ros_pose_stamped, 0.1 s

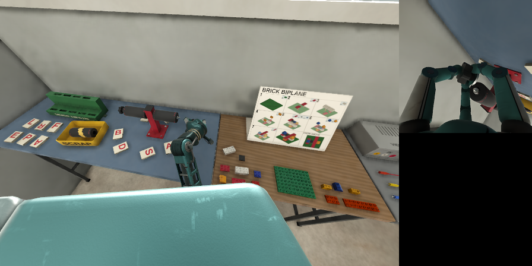R 36 550 130, -9 85 -52, -95 -23 -21, 18, tips 0 -16 149, 16 9 150, -15 9 150. Base. Head 86 52. Camera 35 75 653, 4 61 -79, 100 -7 0
pose: {position: {x: 0.0356, y: 0.5504, z: 0.1296}, orientation: {x: -0.718, y: 0.497, z: 0.319, w: 0.369}}
gripper: {position: 0.0182}
thumb: {thumb_x: 0.0000, thumb_y: -0.0162, thumb_z: 0.1493}
index: {index_x: 0.0158, index_y: 0.0091, index_z: 0.1501}
middle: {middle_x: -0.0154, middle_y: 0.0089, middle_z: 0.1501}
base: {forward: 0.0000, left: 0.0000, turn_left: 0.000}
head: {pan: 1.501, tilt: 0.907}

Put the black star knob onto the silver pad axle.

pose: {position: {x: 0.0243, y: 0.5574, z: 0.1395}, orientation: {x: -0.622, y: 0.548, z: 0.361, w: 0.427}}
gripper: {position: 0.0144}
thumb: {thumb_x: 0.0000, thumb_y: 0.0108, thumb_z: 0.1323}
index: {index_x: -0.0122, index_y: -0.0139, index_z: 0.1261}
middle: {middle_x: 0.0126, middle_y: -0.0141, middle_z: 0.1261}
base: {forward: -0.0001, left: 0.0000, turn_left: 0.000}
head: {pan: 1.499, tilt: 0.907}
